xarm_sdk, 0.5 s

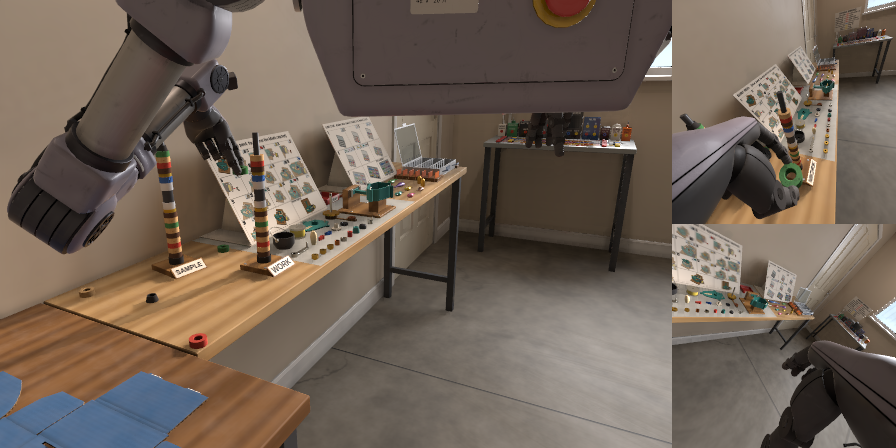R 464 -290 305, 0 0 -100, 100 0 0, 96, tips 15 -12 123, 26 105 124, 5 106 125, -16 106 122, -40 102 103. L 467 321 275, 3 -37 -93, -98 -18 4, 14, tips 15 -27 124, 22 -66 125, 5 -45 63, -12 -43 56, -28 -40 51. Base. Camera -470 116 445, 95 1 -30, 0 -100 -2
right.set_servo_cartesian([464.3, -289.8, 304.6, -180.0, 0.0, 90.0])
right.set_gripper_position(850)
right.move_thumb(15.0, -12.0, 123.1)
right.move_index(25.9, 105.4, 124.4)
right.move_middle(5.0, 106.3, 125.3)
right.move_ring(-16.1, 106.2, 121.7)
right.move_little(-39.7, 102.0, 103.2)
left.set_servo_cartesian([466.8, 321.1, 275.0, 177.3, -21.6, -78.4])
left.set_gripper_position(127)
left.move_thumb(14.6, -26.5, 124.1)
left.move_index(22.2, -66.4, 125.5)
left.move_middle(5.0, -45.2, 62.7)
left.move_ring(-11.8, -43.0, 56.1)
left.move_little(-27.7, -40.1, 51.1)
base.move(0.0, 0.0, 0.0)

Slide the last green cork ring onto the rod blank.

right.set_servo_cartesian([464.6, -289.9, 304.8, -180.0, 0.0, 90.1])
left.set_servo_cartesian([561.5, 314.2, 346.3, 177.3, -21.7, -78.5])
left.set_gripper_position(0)
left.move_thumb(16.6, -30.5, 123.1)
left.move_index(21.2, -60.7, 124.6)
left.move_middle(5.0, -44.1, 65.9)
left.move_ring(-11.8, -42.1, 58.1)
left.move_little(-27.7, -39.1, 53.1)
